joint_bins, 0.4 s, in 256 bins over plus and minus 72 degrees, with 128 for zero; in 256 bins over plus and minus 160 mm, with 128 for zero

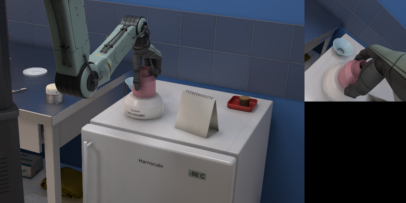R joints -37 5 104 -1 -72 1, 496 329 126, 0 0 -100, 81 58 0, 85, tips 20 4 149, 31 108 150, 8 108 150, -13 48 79. Torso joints 816. Base. Camera -297 -1174 731, 45 81 -37, 88 -47 3

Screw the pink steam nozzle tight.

140 135 120 163 118 70 189 128 128 128 128 128 128 128 128 128 128 128 128 128 128 128 128
